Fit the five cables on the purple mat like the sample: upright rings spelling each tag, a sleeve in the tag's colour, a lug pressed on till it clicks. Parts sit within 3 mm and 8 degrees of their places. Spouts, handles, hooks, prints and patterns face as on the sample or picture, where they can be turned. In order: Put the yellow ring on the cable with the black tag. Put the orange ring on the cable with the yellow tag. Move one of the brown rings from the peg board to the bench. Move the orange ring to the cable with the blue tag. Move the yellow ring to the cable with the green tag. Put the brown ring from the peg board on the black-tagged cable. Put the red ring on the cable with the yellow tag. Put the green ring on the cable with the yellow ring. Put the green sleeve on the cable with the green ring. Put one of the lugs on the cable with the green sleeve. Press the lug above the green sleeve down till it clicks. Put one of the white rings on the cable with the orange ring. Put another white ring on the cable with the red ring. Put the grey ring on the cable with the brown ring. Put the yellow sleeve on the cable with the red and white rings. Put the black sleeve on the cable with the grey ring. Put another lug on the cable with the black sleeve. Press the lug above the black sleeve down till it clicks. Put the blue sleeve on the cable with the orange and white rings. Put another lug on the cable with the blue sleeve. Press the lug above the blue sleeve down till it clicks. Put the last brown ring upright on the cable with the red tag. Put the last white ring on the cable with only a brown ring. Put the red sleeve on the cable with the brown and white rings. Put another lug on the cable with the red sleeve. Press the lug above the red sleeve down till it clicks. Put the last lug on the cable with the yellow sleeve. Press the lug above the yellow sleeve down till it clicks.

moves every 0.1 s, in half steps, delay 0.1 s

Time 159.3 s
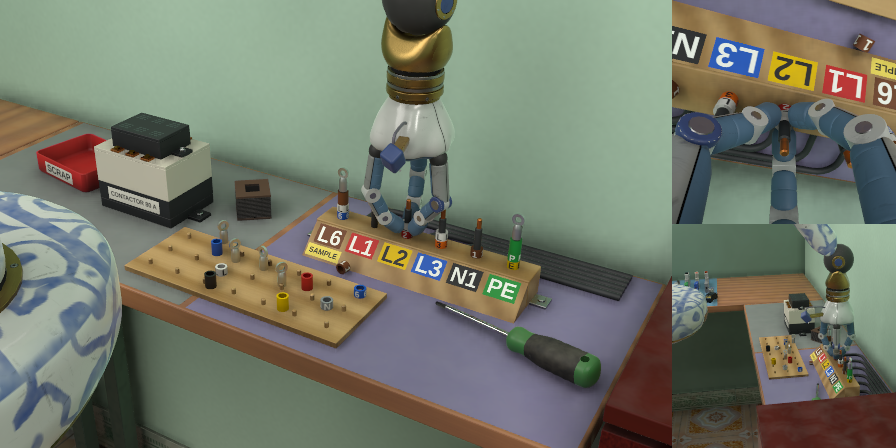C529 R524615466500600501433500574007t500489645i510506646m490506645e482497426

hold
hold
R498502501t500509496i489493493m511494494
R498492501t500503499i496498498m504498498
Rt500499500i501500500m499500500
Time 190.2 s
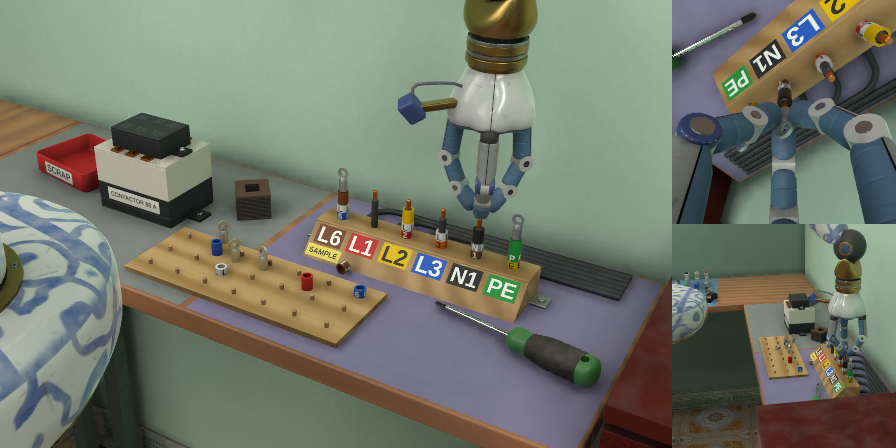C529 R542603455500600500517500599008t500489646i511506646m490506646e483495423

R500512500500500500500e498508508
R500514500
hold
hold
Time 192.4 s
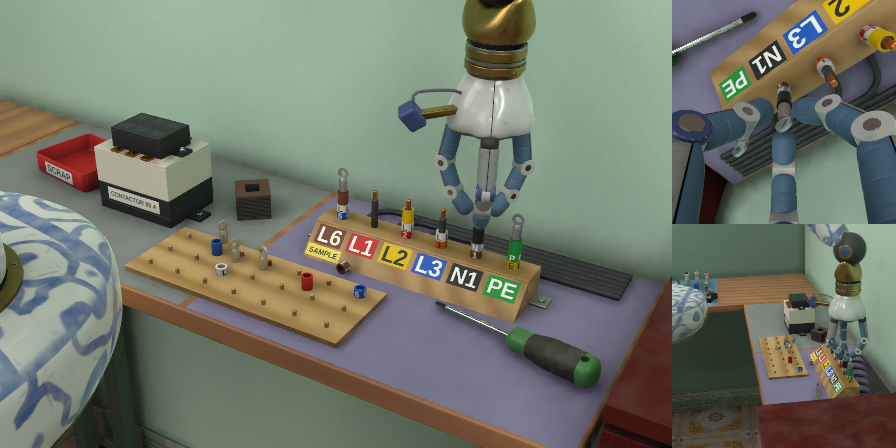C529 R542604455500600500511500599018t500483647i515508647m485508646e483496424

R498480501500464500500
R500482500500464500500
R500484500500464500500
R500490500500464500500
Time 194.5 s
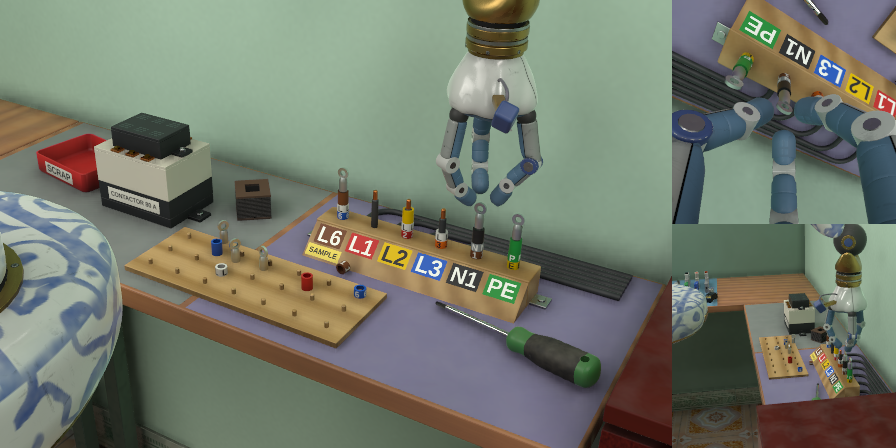C529 R542600455500600500415500553018t500483647i515508647m485508646e487493415

hold
Rt500505500i495497500m504498500
Rt500505500i495497500m504497500
Rt500505500i495497500m504497500
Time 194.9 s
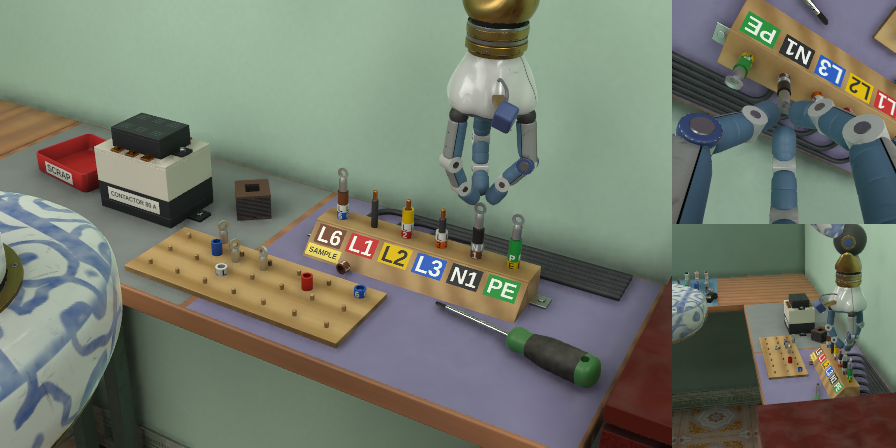C529 R542600455500600500415500553008t500489647i510506647m489506647e487493415

Rt500505500i495497500m504497500
Rt500505500i496497500m505498500
Rt500501499i498498498m502499499
R499504498t500505498i493495496m506497497
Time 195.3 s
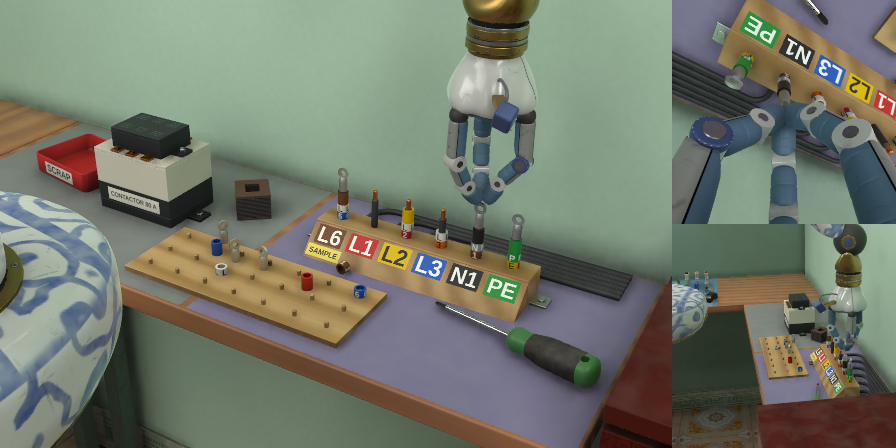C529 R542600455500600500415500553000t500493648i507504648m492504648e487493415

R499508498t500506497i492495496m507496496
R499514498
R500516500m506497497
R500518500t500507496i491494494m509495495
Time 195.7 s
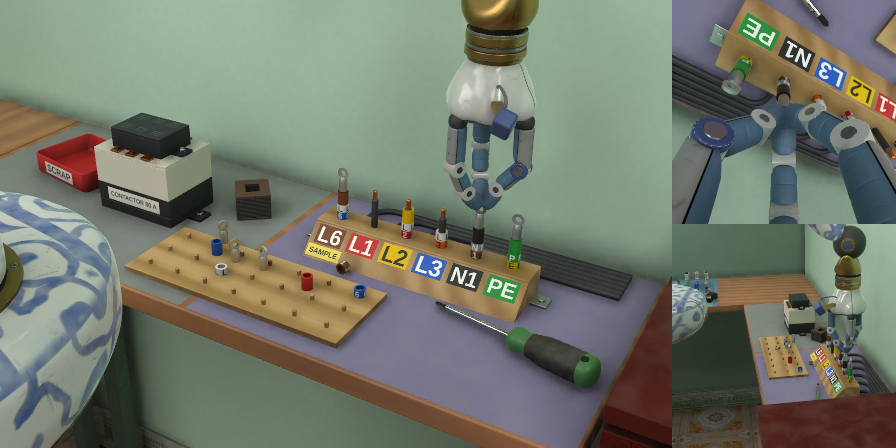C529 R542601455500600500415500553000t500495646i504503647m495503646e488493416

R500526500
R500530500
R497532499t500505498
R496532500
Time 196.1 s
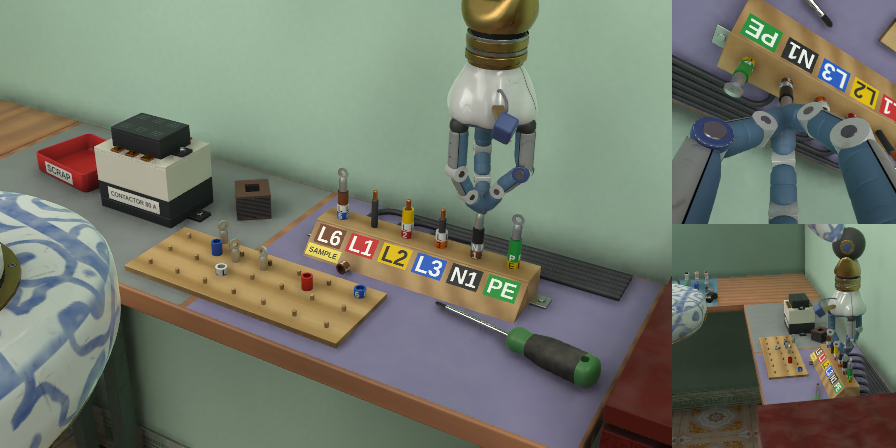C529 R543602455501600500415501553000t500496645i506502647m494503646e488494416

R497526502
R495514503t500503499i488496494m510496495
R493500504
R495490503t500505498i486495493m512495494
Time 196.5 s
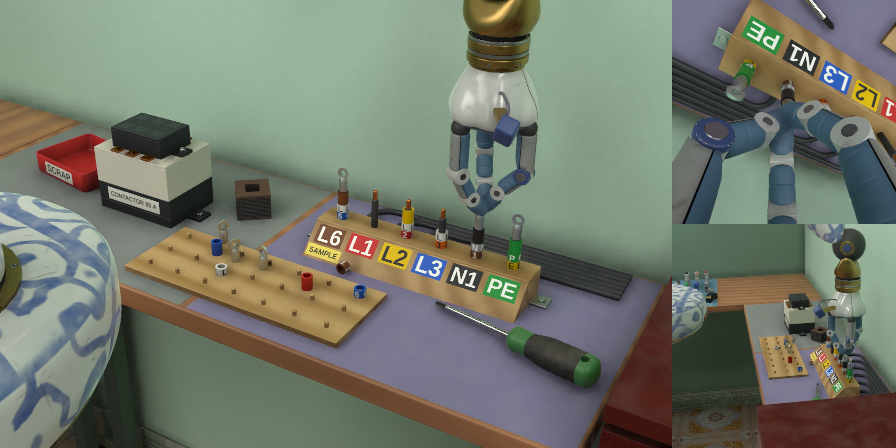C529 R543602454501600500416501553000t500498644i506501647m493501646e488494416

R497484502t500505498i490497495m509498496
R498488501t500504498i490497495m508498496
Rt500505498i489496494m509496495
Ri487495493m510495494
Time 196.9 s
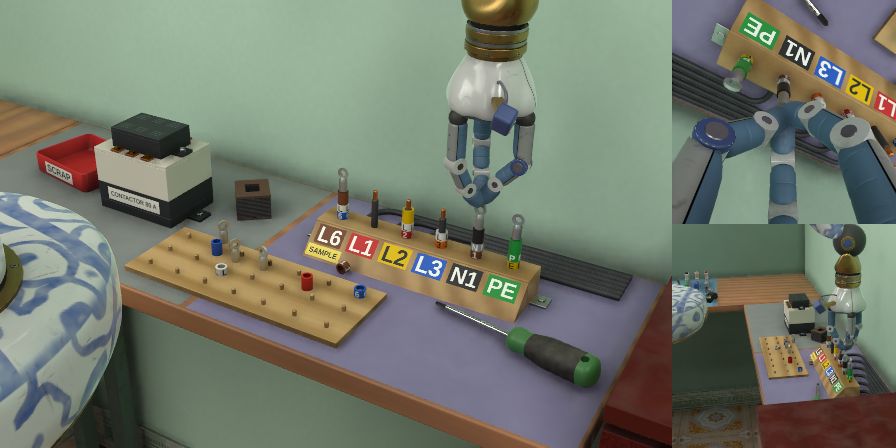C529 R542600455500600500415500553000t500496646i507502648m493503647e488493415

Rt500507497i486494492m512494493
Rt500507496
R500502500t500503498i490496494m508496495
R500506500t500494500i500501497m499501498e497504507
R500516500t500488501i506505498m493505499
R498526501t500488501i507505499
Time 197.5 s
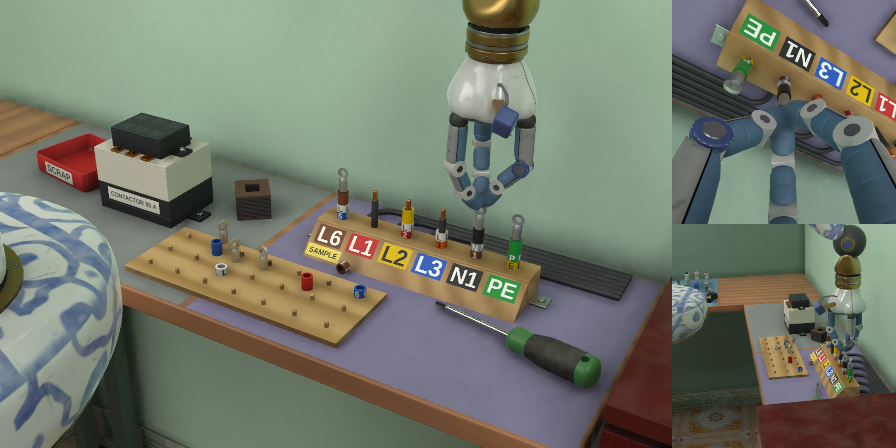C529 R542601455500600500415500553001t500494646i509503647m491504647e488493416

R500528500
R500526500
Ri501501500
R500506500
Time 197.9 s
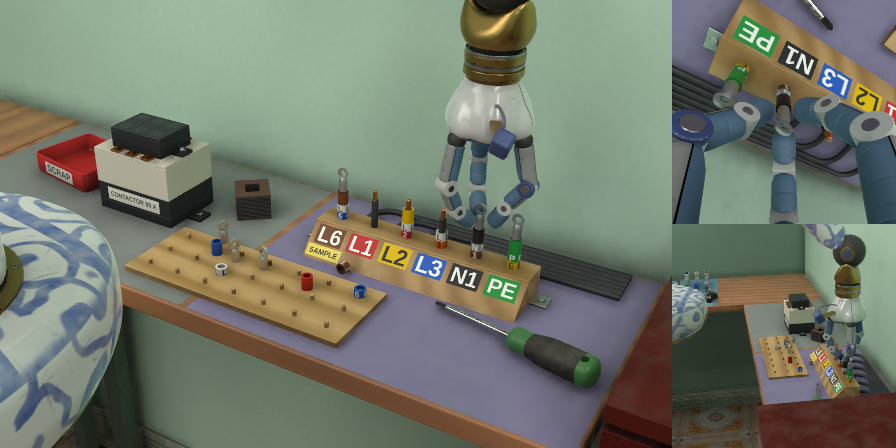C529 R542607455500600500415500553018t500483647i515508647m486508646e489496417

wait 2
Rt500505500i495498500m504498500
hold
Rt500505500i495497500m504498500
Rt500505500i495497500m505497500
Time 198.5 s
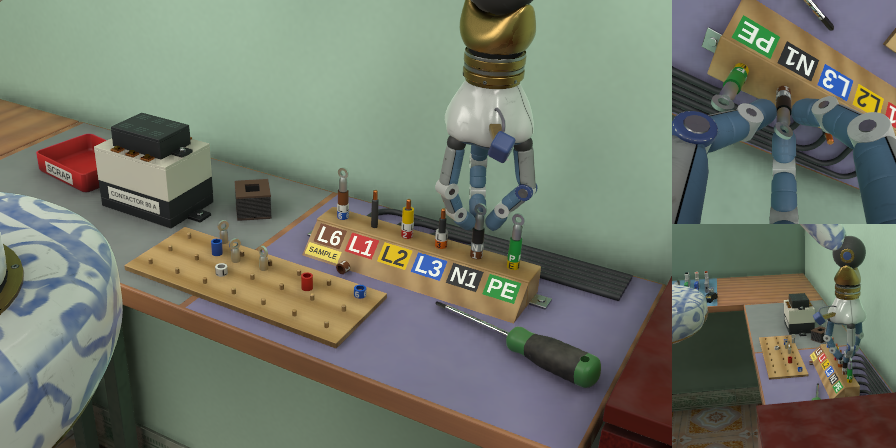C529 R542607455500600500415500553012t500486647i512507647m488507647e489496417

Ri495497500
Rt500501499i499499499m501499499
Rt500502498i498498498m501499498
hold
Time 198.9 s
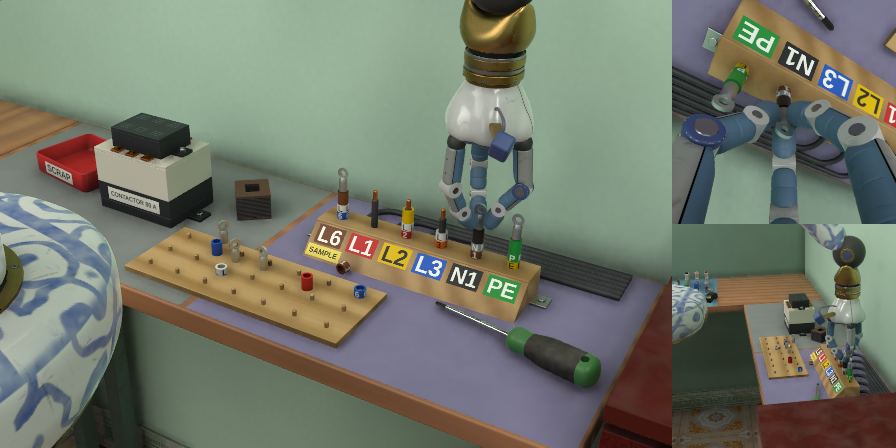C529 R542607455500600500415500553007t500488647i510506648m490506647e489496417

R500498500t500502499
R500496500i498499499
R500494500
R500494500
R500494500
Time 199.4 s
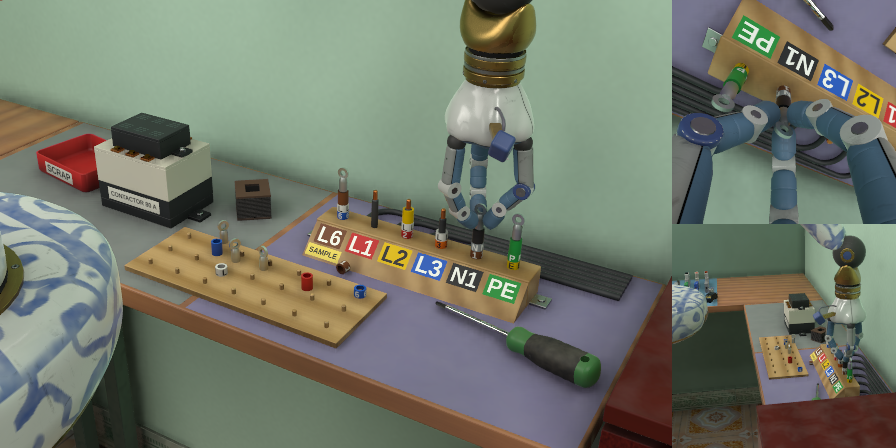C529 R542606455500600500415500553007t500488647i510506647m489506646e489496417

hold
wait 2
R500498500t500501500i499499499m501500500
R500496500t500499500i499500500m500500501
R500494500i501501500m499501500
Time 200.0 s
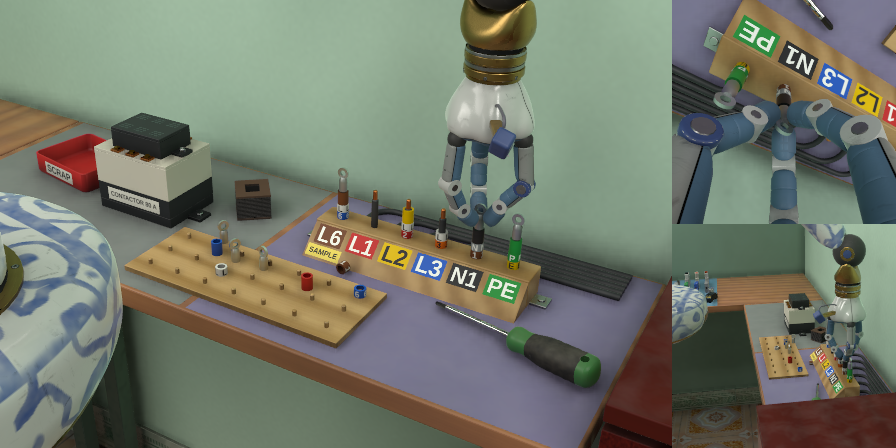C529 R542606455500600500415500553007t500488647i510506647m490506646e489496417

R500490500t500498500i502501500m498501500
R497472499500502500500t500498500i503501500m497501500
R491450501500504500500t500497500i503502500m497502500
R468438506500514500500t500496500i505503500m497502500
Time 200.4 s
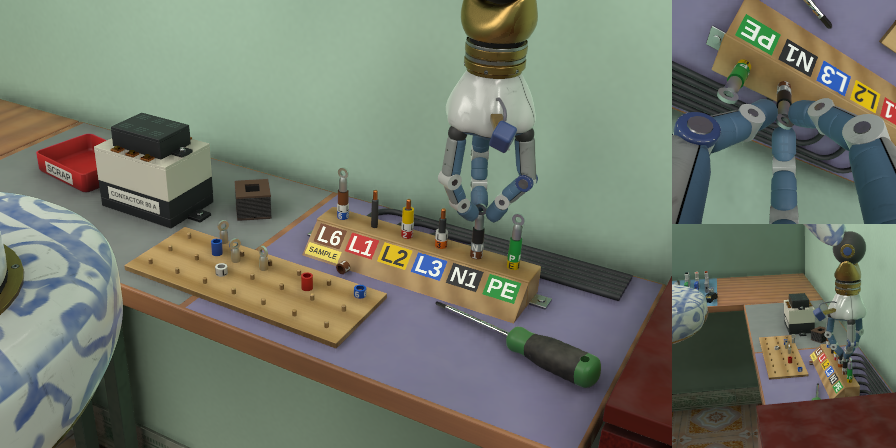C529 R542603455500600500416500554011t500486647i511507647m488507646e488494416

R441440512500524500500t500497500i503502500
R415460516500532500500t500499499
R402482517498536501500
R396504519499540503500
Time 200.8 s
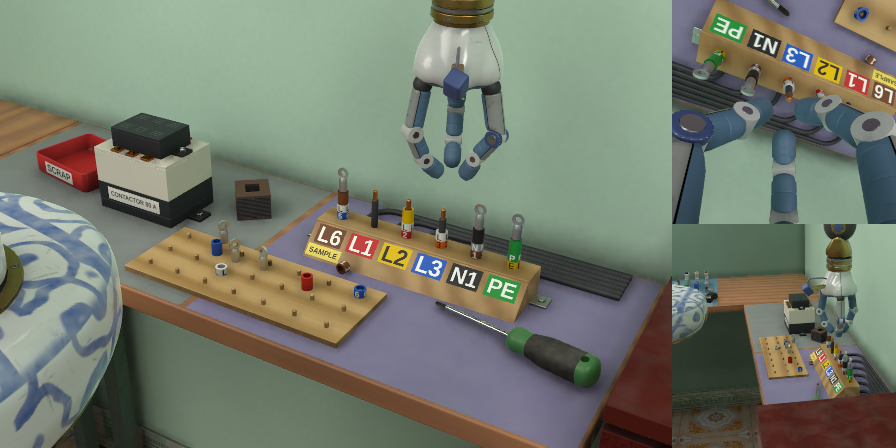C529 R531592457501600500425500566018t500482647i515509647m486508646e478483415

R396516519501540502500
R398524518500540500500
R399528517498538501500
R400534518498538501500
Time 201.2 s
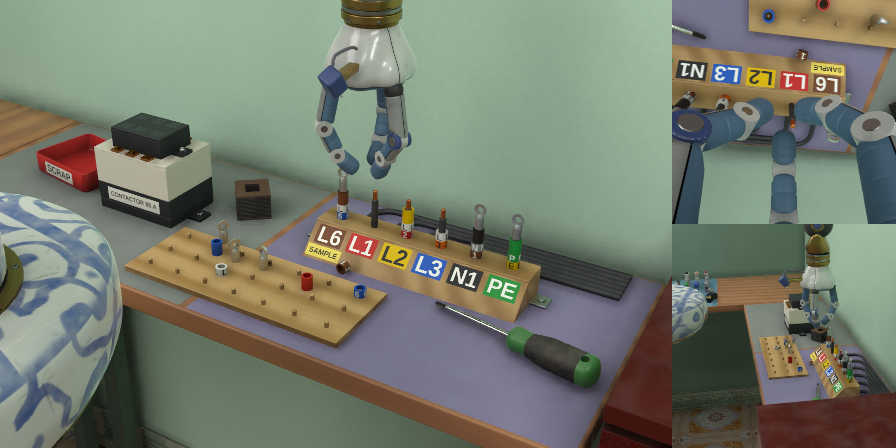C529 R510594461501600500446500584018t500483646i515509647m485508646e467477419

R403538519500538500500e450500537
R405544518500540500500e451506538
R406548517501540502500e454512539
R411554516501538502500e458520541
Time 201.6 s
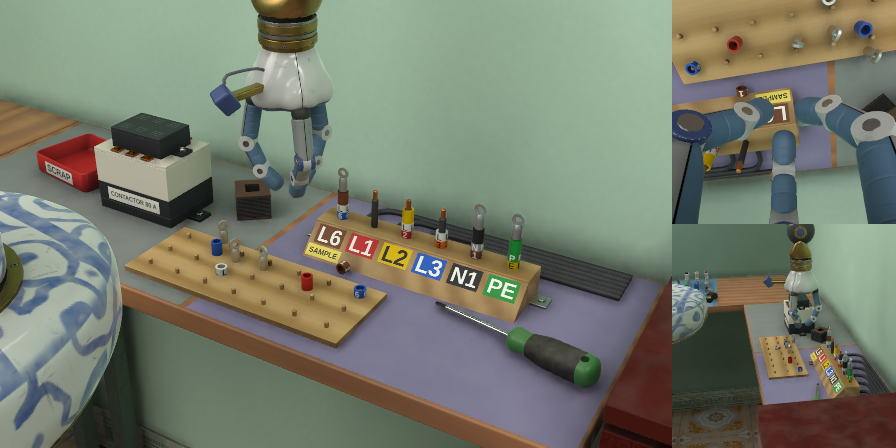C529 R489602464501600500472500596018t500483646i515509647m485508646e456477426

R417556515500536500500e463524543
R434558511500526500500e475530539
R458550508500514500500
R481530503501506502500
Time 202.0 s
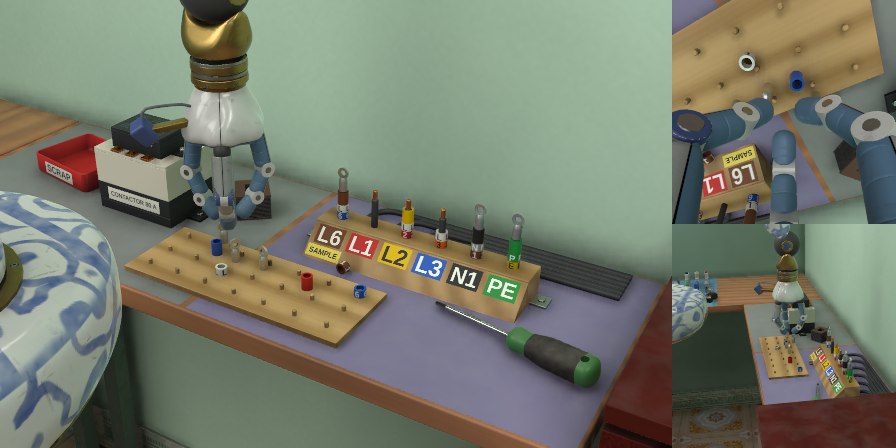C529 R472614467501600500496500600018t500483646i515509647m485508646e448482434

hold
hold
hold
R500508500500498500500
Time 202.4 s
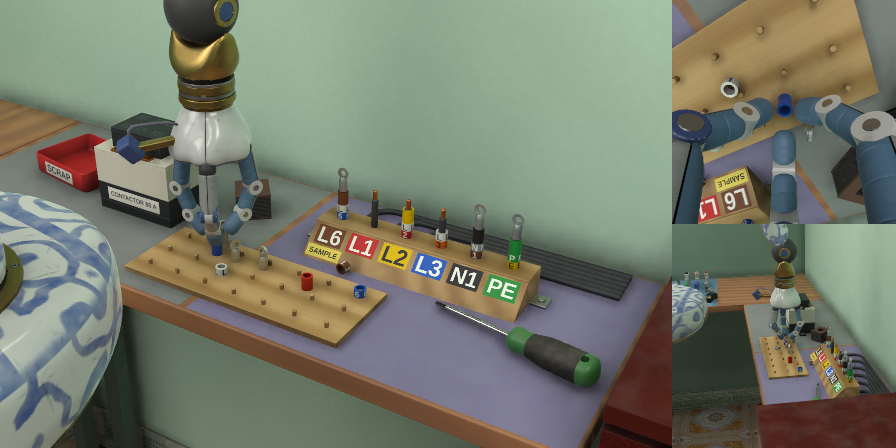C529 R470618468500600500499500600018t500483646i515509647m485508646e448484436

R500518500
R498520501
R500516500
R500508500
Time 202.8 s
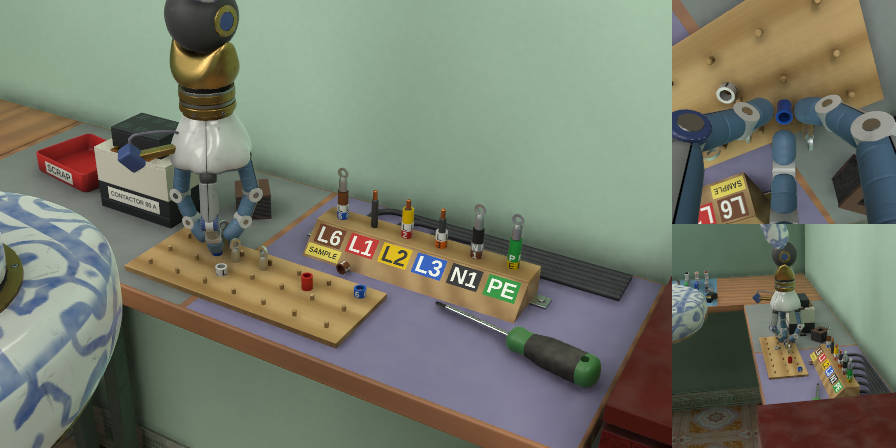C529 R470621468500600500498500600018t500483646i515509647m485508646e449486438

R500504500
hold
hold
Rt500502500i497498499m502499500
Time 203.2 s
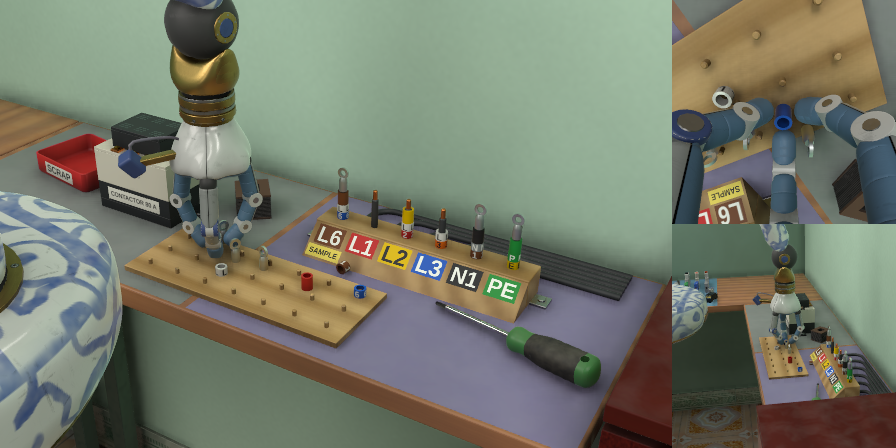C529 R470622468500600500498500600018t500483646i515509647m485508646e449487438

Rt500504500i495497499m504498500
Rt500504500
Rt500504500i496498500m504498500
Rt500500501i498499500m504497500
Rt500501499i499499499m501499499
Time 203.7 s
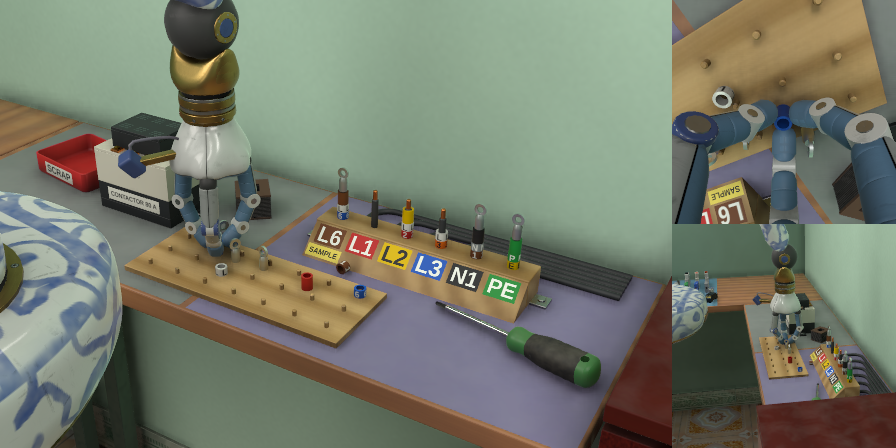C529 R470622468500600500498500600011t500486647i511507647m488507647e449487438

hold
R500498500t500501499
R500494500
R500490500
